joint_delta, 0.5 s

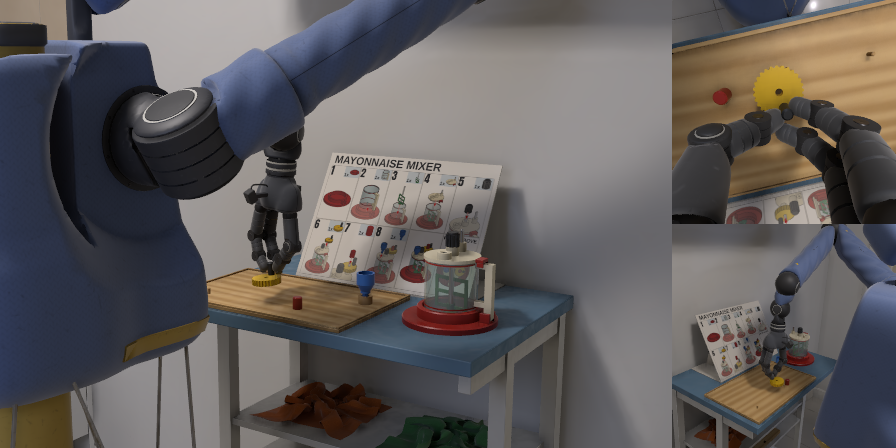R joints 122 21 -115 137 -55 10 120, 483 2 85, -2 9 -100, 13 99 9, 0, tips 0 -11 175, 15 14 179, -15 2 174. Torso joints 567. Camera -805 -1283 514, 74 65 -19, 66 -75 0

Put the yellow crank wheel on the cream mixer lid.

R566624470473468591354500t500513494i500483493m500497499
